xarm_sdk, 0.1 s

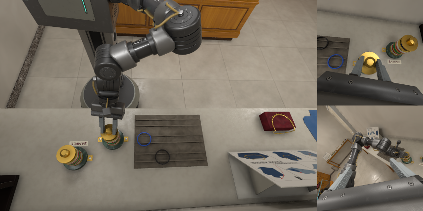R 329 64 515, 22 88 -42, 83 -39 -39, 110. L 594 229 127, 58 -3 -82, -5 -100 0, 35. Base. Camera 790 378 765, -45 6 -89, -5 99 9
right.set_servo_cartesian([329.3, 64.3, 514.5, -136.8, -54.8, 27.2])
right.set_gripper_position(850)
left.set_servo_cartesian([593.9, 229.4, 126.9, 179.9, -35.3, -3.1])
left.set_gripper_position(267)
base.move(0.0, 0.0, 0.0)

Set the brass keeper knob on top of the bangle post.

right.set_servo_cartesian([329.4, 64.2, 514.6, -136.8, -54.8, 27.2])
left.set_servo_cartesian([594.4, 229.7, 126.5, 180.2, -28.8, -0.2])
left.set_gripper_position(358)
base.move(-0.1, 0.0, 0.0)
